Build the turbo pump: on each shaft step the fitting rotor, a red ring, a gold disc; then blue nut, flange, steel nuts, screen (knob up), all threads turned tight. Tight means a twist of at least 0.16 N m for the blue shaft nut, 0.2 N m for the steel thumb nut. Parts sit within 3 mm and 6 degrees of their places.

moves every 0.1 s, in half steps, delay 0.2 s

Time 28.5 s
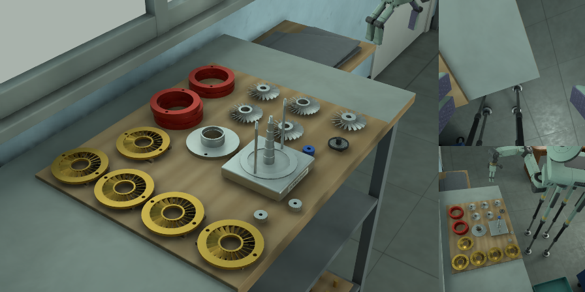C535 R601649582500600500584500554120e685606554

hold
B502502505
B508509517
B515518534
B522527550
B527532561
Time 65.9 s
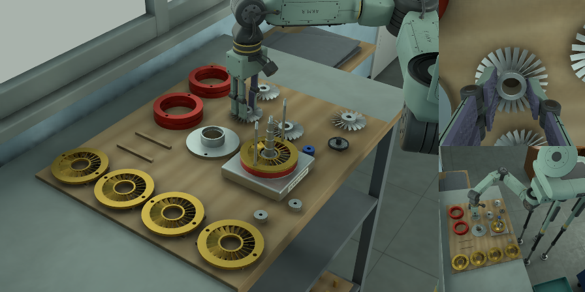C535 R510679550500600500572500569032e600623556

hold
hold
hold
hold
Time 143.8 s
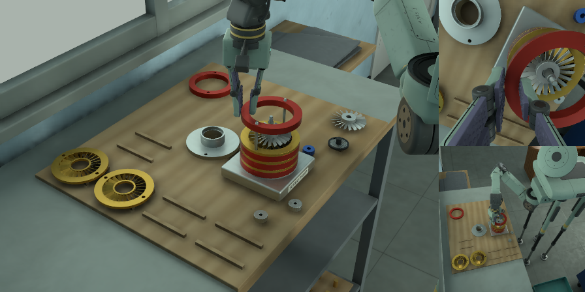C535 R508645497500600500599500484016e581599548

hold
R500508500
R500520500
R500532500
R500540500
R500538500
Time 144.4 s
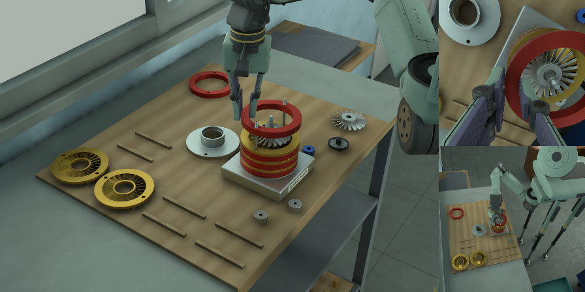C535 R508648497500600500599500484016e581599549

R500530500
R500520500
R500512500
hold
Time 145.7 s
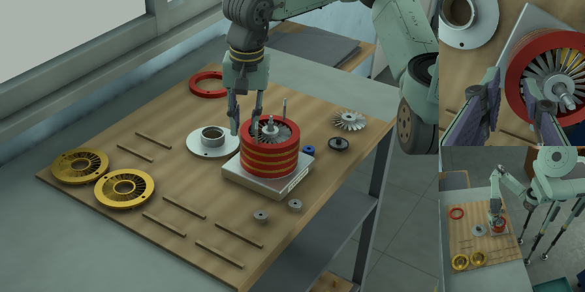C535 R508656497500600500599500484026e580603550

R500472500
R500446500
R500422500
R494416500500494500540
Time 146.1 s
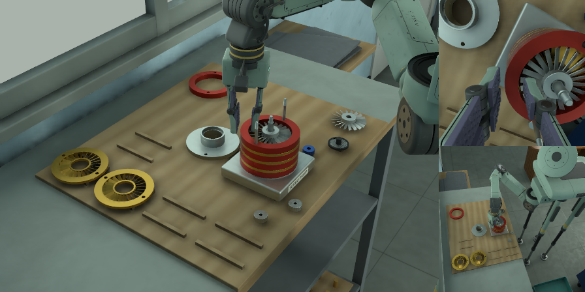C535 R508654497500600500599500484026e580602550

R482432497500486500540
R462464491500478498540
R441502488500472498540
R421538485500468500540
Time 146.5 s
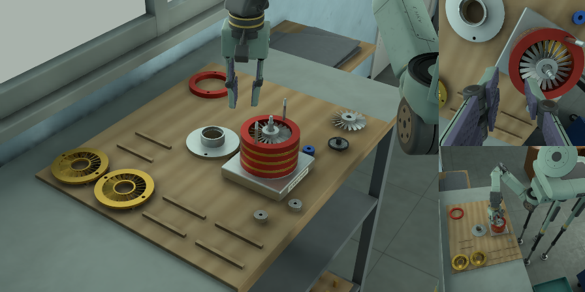C535 R506639497499600500599501488032e579597547

R405560484500464502540
R399568481500462502540
R393572479500460502540
R391574479502460502540
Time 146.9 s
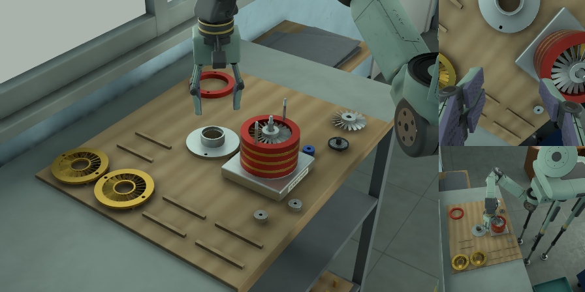C535 R491643494500600499600500510066e563601546

R391574481502460502536
R391572481500460502500
R393572481500462502500
R401568481500464502500
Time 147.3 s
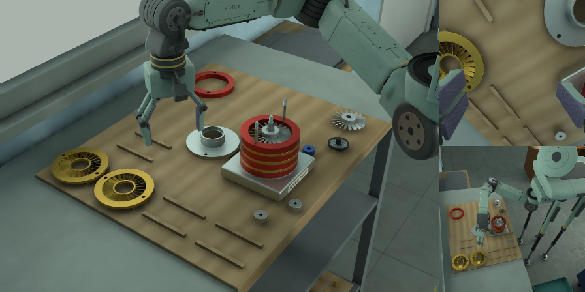C535 R469658490501600500593499537102e543610540

R407566482502466504500
R423552485502472504500
R445538490500478504500
R466524494500488502500
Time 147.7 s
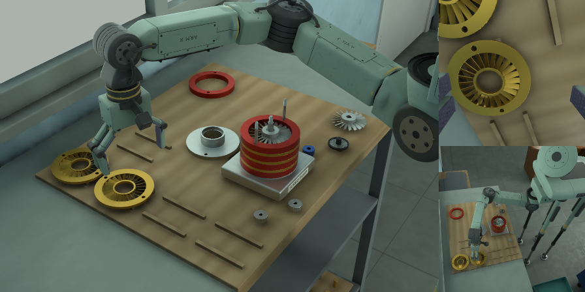C535 R449672486501600500580499560120e527619530

R484510499
R496502500
hold
hold
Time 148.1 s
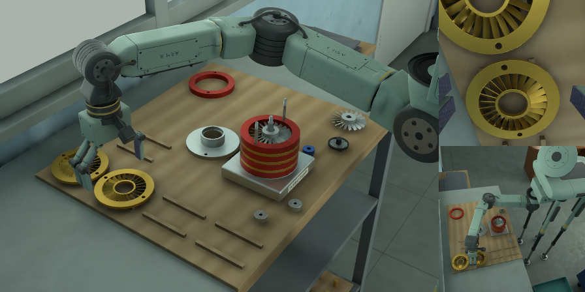C535 R441677485501600500574499567120e522622524

hold
R500512500500498500500
R500526500
R502534498
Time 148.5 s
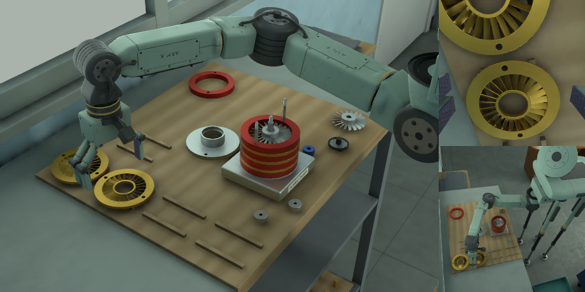C535 R441677485500600500574500567120e522622525

R502530498
R504520494
R509510493
R511504493
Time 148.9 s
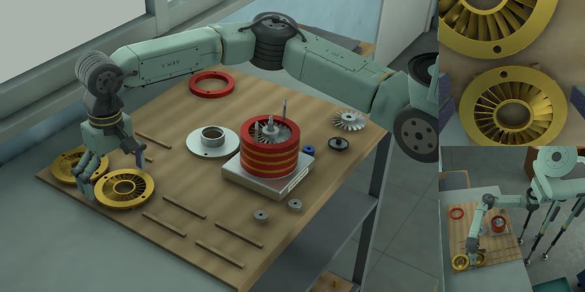C535 R441683485500600500573500568120e522625525

R510502495
R506500496
hold
R500500498
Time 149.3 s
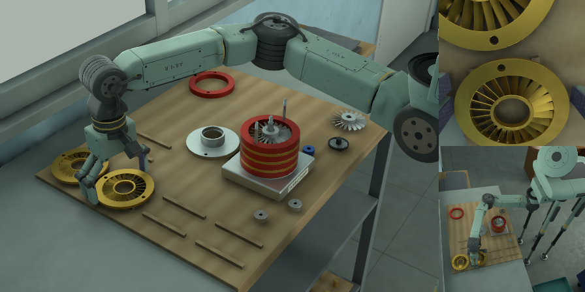C535 R443684483500600500573500568120e522626526

R500500498500500500485
hold
R500500500
hold
hold
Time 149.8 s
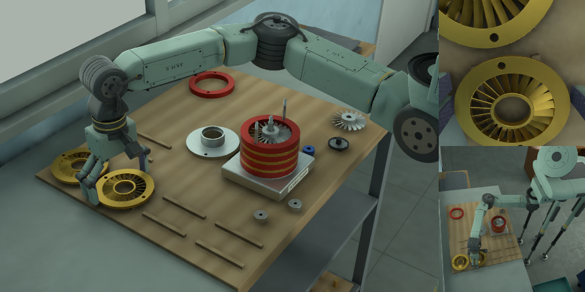C535 R443684483500600500573500568119e522625526

hold
hold
hold
hold
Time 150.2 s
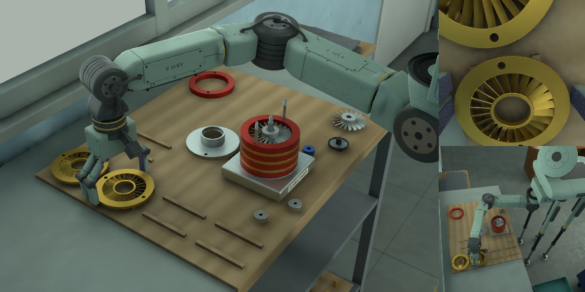C535 R443684483500600500573500568118e522625526

hold
R504484502500502500500
R512464503500508500500
R536442506500526500500
R563428512500544500500
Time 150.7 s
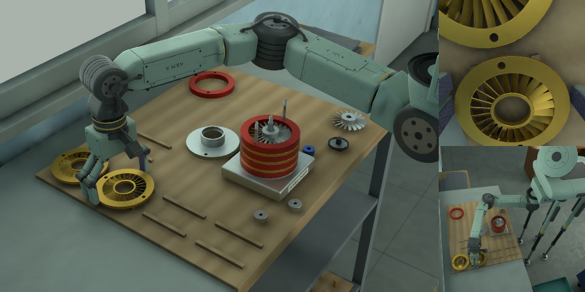C535 R444683483500600500574500568118e523625526

R585424518500554500500
R597424521498558500500
R599428521498558498500
R599426521498560496500
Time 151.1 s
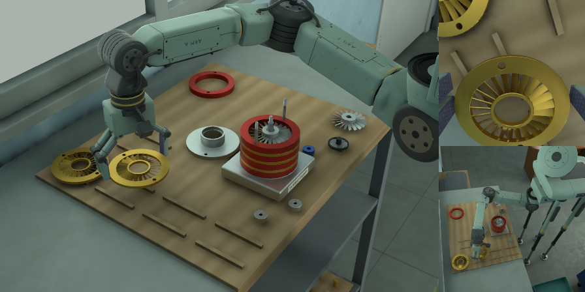C535 R455670485499600500589501546118e532617533

R601424519500560496500
R603426519500560498500
R607428521498562498500
R613436524498562498500e598474529
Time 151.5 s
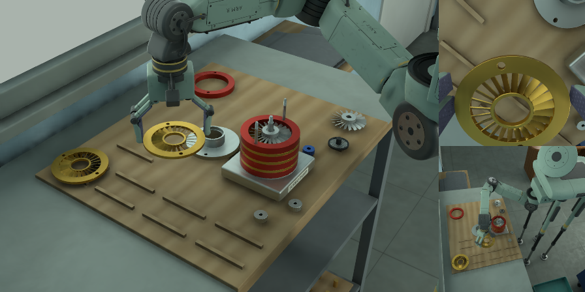C535 R475655489499600500600501506118e548606541

R621460524498562498500e604490529
R626484527500564498500e620492526
R625502525498562498500e627492517
R611508522498554498500
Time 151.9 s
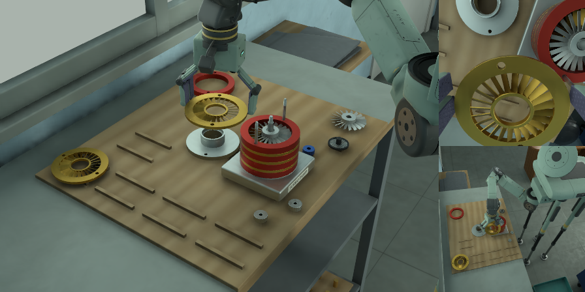C535 R498643493499600500593501463118e569600547

R583514516498542496500
R559514512498530496500
R528508506500514498500
R510502503
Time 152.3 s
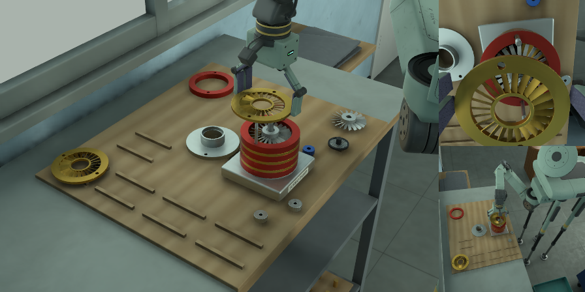C535 R520644498499600500572501431118e594599549

R500500500500500500500
hold
hold
hold
hold
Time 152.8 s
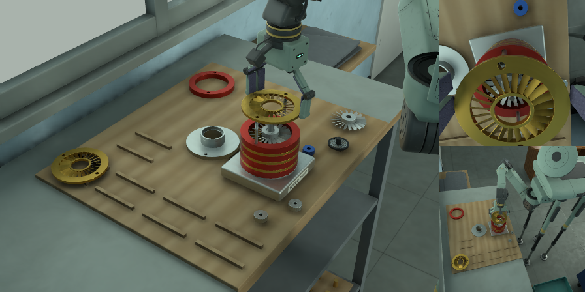C535 R524646498500600500568500426118e597599549

hold
R500500500
R498504498
R498508498
R500510500
R502510500
R500512500
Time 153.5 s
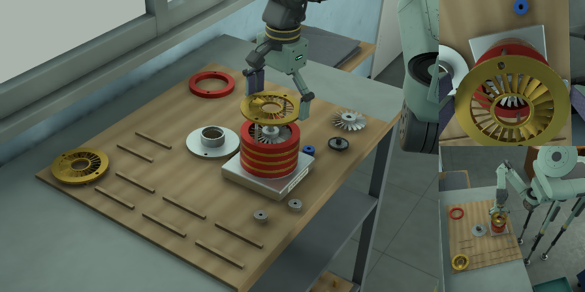C535 R524647498500600500568500426118e597599549

R500512500
R500510500
R500510500
R500510500
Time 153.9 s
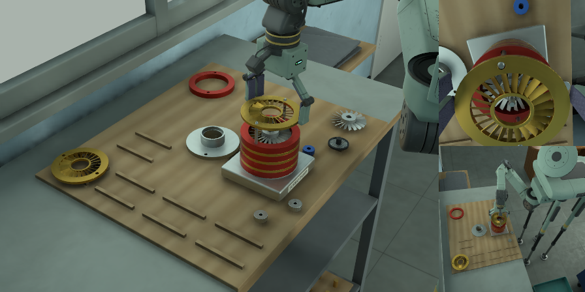C535 R524649498500600500568500426118e597600550

R500510500
R500508500
hold
hold
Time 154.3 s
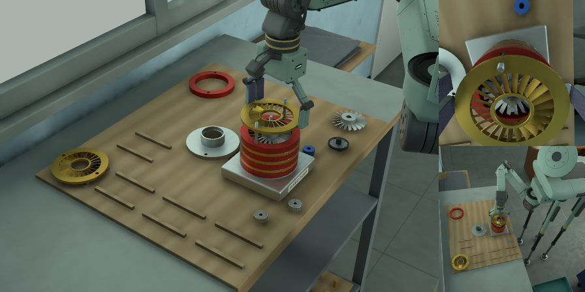C535 R524651498500600500568500426118e597601550

hold
R500510500
R500522500
R500530500
R500530500
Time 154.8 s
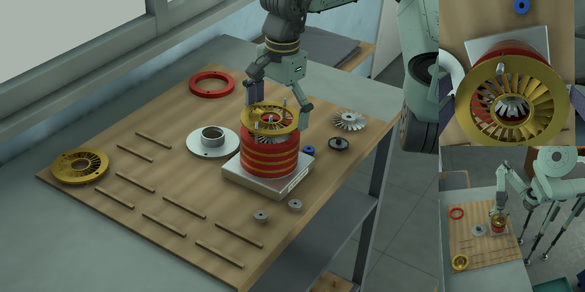C535 R524653498500600500568500426118e597602550

R500524500
R500516500
R500508500
hold
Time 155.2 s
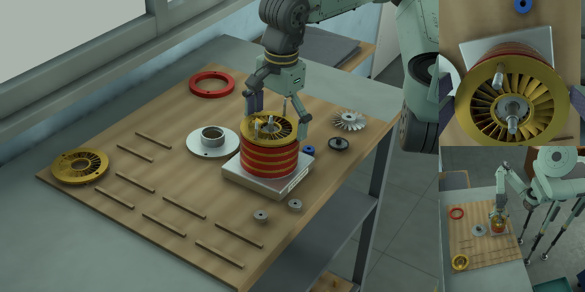C535 R524659498500600500568500426118e597604551

hold
R500500500500500500510
hold
R502500502
R508496507
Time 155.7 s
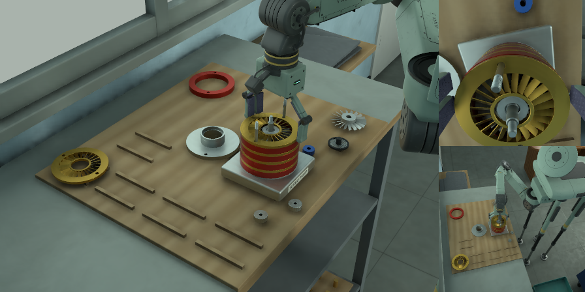C535 R524659498500600500568500426118e597604551

R508484507
R506464504
R500438500
R498412500
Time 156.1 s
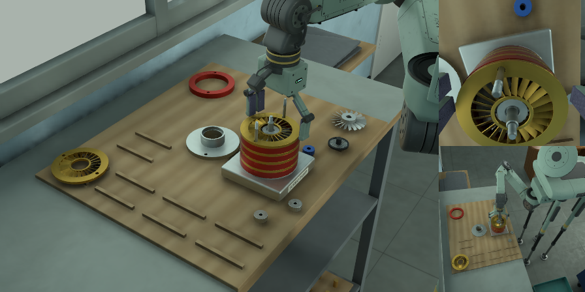C535 R525658499500600500568500426120e599604551

R504406504500500500460
R515418513500500500460
R532456528500500498460
R551496548500498498460
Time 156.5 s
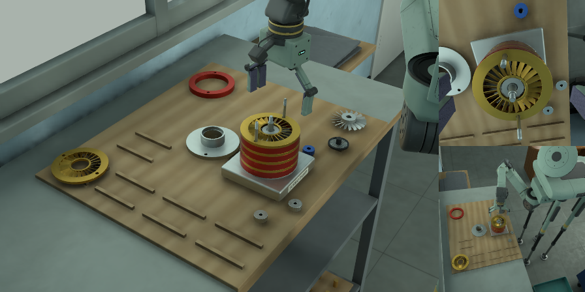C535 R525642499499600500568500426119e599599549

R568534565500498500460e594552500
R577558573500500500460e623552484
R583572576500500498462e637540463
R583576576e638526445
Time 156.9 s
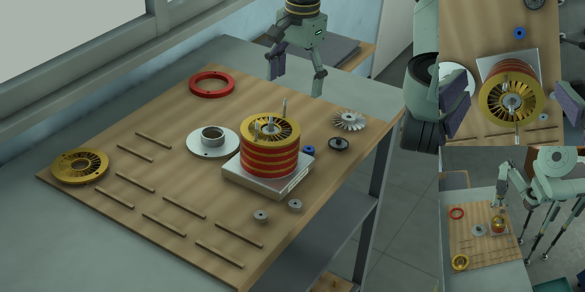C535 R535639508499600500568500427088e612604548

R583576578e628530439
R583574578e613532434
R581574576502498500500e599534431
R573568569e578542441
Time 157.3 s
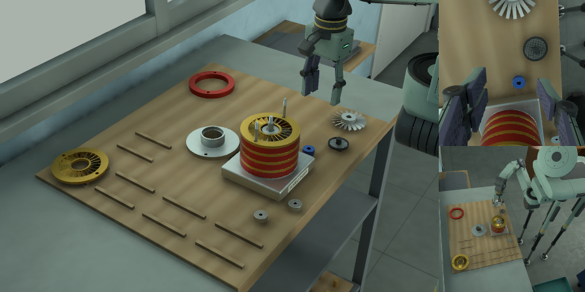C535 R552654524500600499568500427052e639612539

R562556556e557544456
R543540541
R526524526
R509510511
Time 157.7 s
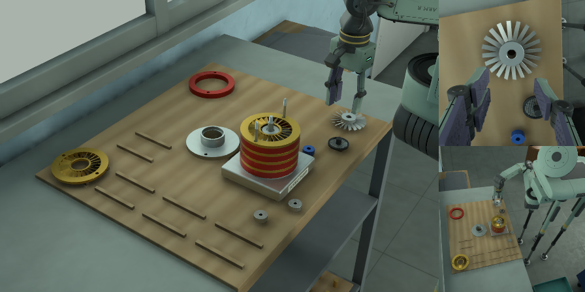C535 R567669538499600499569500428050e656621526

hold
hold
R500498500
hold
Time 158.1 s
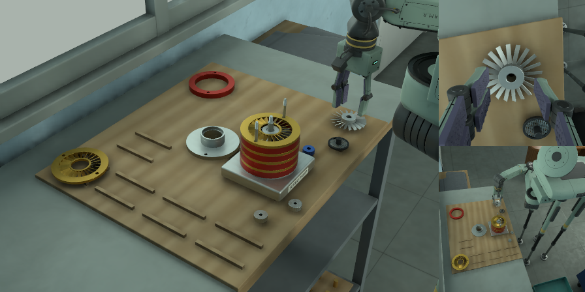C535 R571672541500600500569500428050e659624524

hold
hold
R498516500
R498532500
R498536500
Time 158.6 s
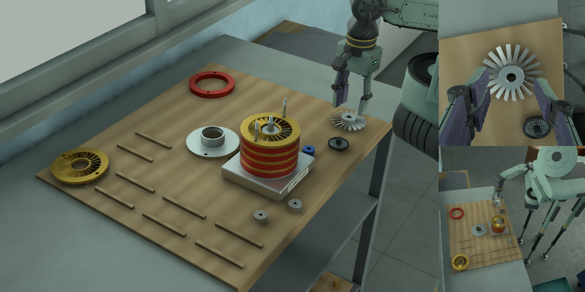C535 R571672541500600500569500428050e659623524

R500528500
R500516500
hold
hold
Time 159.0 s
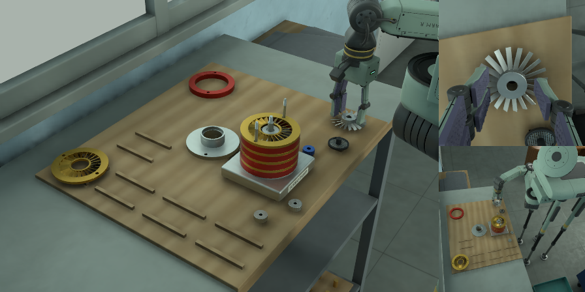C535 R571678541500600500569500428050e659626525

R500500500500500500472
hold
hold
hold
hold
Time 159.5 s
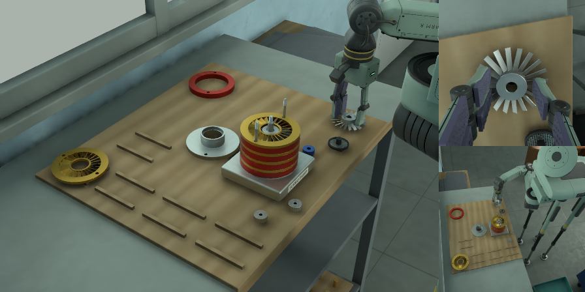C535 R571679541500600500569500428043e659627525

hold
hold
hold
hold
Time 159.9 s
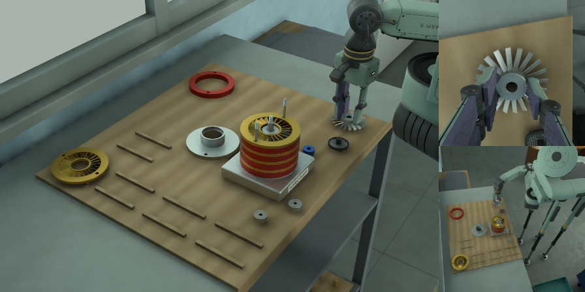C535 R571679541500600500569500428032e659627525

hold
R494484496500496500500
R487466489500490500500
R472448474500480500500
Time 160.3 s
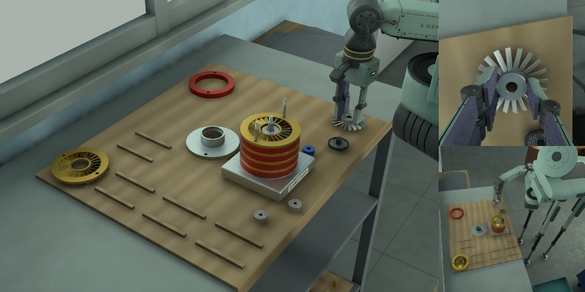C535 R571679541500600500569500428032e659627525

R459436459500472500500
R449430450500468500500
R443428448498466500500
R443430448498466500500
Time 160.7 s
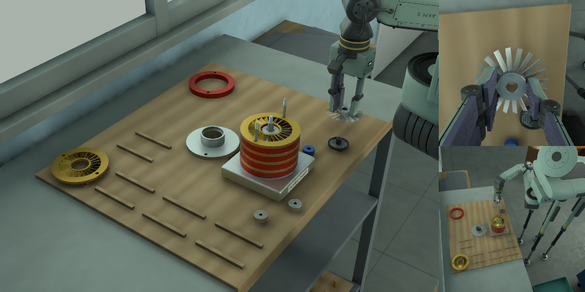C535 R565669536500600501577501437032e655621528

R443432448498466500500
R443430448500466500500
R443430448498466500500
R444430446498466500500
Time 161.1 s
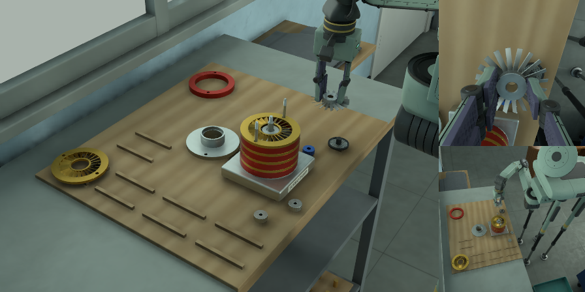C535 R554654526500600500590500457032e641612537

R440434444498466500500e417446518
R428446433500464500500
R417466424500462502500
R417490422500462502500
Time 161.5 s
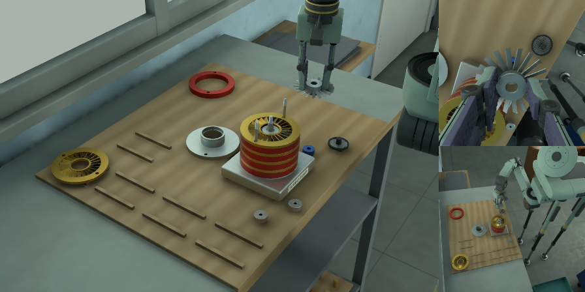C535 R542640515500600500598500480032e625601543

R425506429498466502500e376500522
R442512446498472502500e396518521
R460514465498482500500
R481510485500492502500
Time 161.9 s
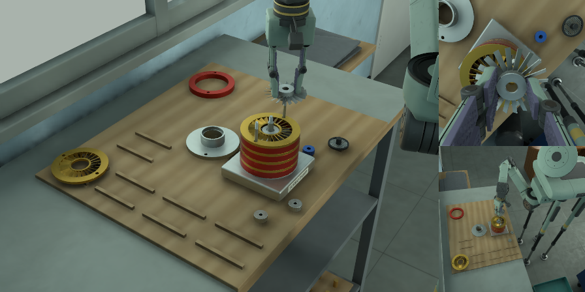C535 R525636499500600500600500507032e600594546

R494504494
hold
hold
hold
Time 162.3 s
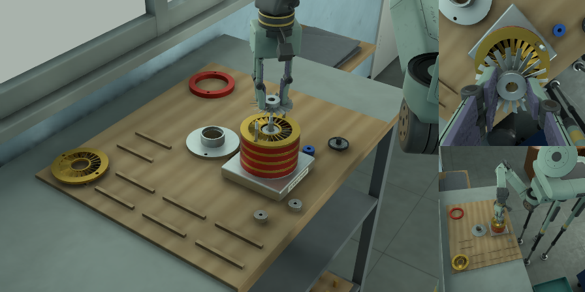C535 R520638494500600500599500515032e591596548

R500510500
R502522502
R502538502
R500546500
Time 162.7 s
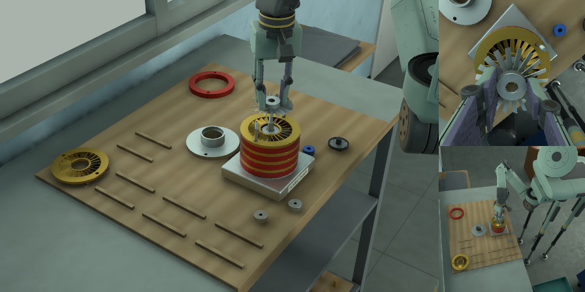C535 R520640494500600500599500515032e591596548

R500546500
R500538500
R500526500500500500500
R500516500
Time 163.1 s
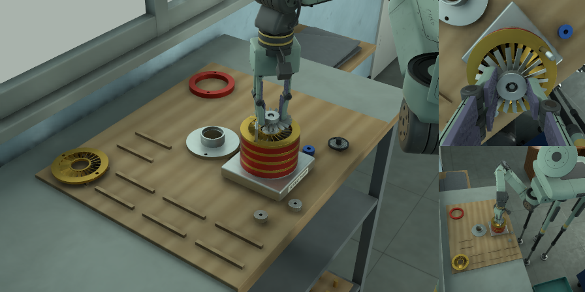C535 R520648495500600500599500515032e591600549

R500508500
hold
R500502500
hold
R500500500
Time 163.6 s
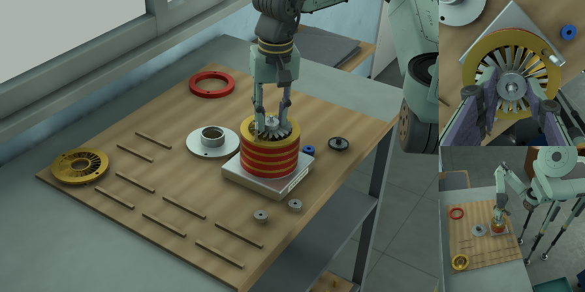C535 R520651495500600500599500515032e591601550

hold
hold
hold
R500500500500500500510
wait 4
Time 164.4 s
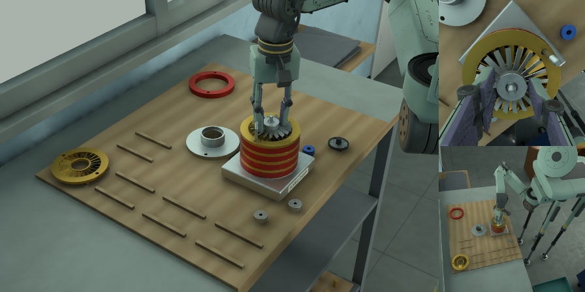C535 R520651495500600500599500515041e591601550

R500484500
R500464500
R498440502
R497426508500500500494
